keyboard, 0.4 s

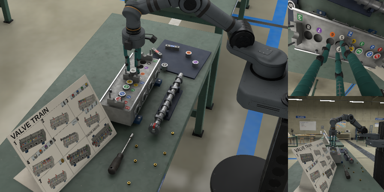R -39 1169 1534, 1 100 0, 64 0 -77, 37. Base. Camera 1320, 0 66 75, 100 -1 0

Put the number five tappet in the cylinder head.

> f4 x6
